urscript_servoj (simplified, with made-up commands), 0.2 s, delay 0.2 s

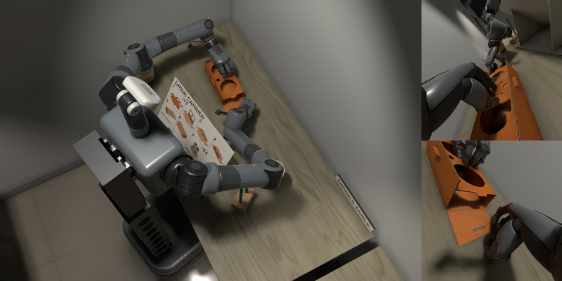R joints 59 40 -97 101 8 -51 93, 541 17 1, 11 4 -99, 93 34 12, 17, tips 17 23 107, 26 69 109, 6 44 75, -13 40 67. L joints 41 48 -35 63 120 -81 -90, 580 216 65, -2 -39 -92, 7 92 -39, 16, tips 17 -31 124, 25 -64 126, 6 -63 123, -14 -63 121. Torso joints 699. Base. Camera -148 -685 1792, 24 35 -90, 77 -64 -4
right: servoj([1.0259, 0.6976, -1.6861, 1.7548, 0.1427, -0.8847, 1.6150])
right: rq_move(211)
right: set_thumb([0.017, 0.023, 0.107])
right: set_index([0.026, 0.069, 0.109])
right: set_middle([0.006, 0.044, 0.075])
right: set_ring([-0.013, 0.040, 0.067])
left: servoj([0.7149, 0.8292, -0.6123, 1.1061, 2.1008, -1.4171, -1.5731])
left: rq_move(212)
left: set_thumb([0.017, -0.031, 0.124])
left: set_index([0.025, -0.064, 0.126])
left: set_middle([0.006, -0.063, 0.123])
left: set_ring([-0.014, -0.063, 0.121])
set_torso([0.699])
set_base([0.000, 0.000, 0.0000])

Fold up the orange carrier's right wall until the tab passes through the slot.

right: servoj([1.0262, 0.6645, -1.6838, 1.7216, 0.1481, -0.8859, 1.6128])
right: rq_move(209)
right: set_thumb([0.018, 0.022, 0.109])
right: set_ring([-0.013, 0.041, 0.067])
left: servoj([0.7218, 0.8175, -0.6201, 1.0831, 2.0926, -1.4220, -1.5771])
left: rq_move(213)
left: set_index([0.025, -0.062, 0.125])
left: set_middle([0.006, -0.063, 0.125])
set_base([0.000, 0.000, -0.0001])
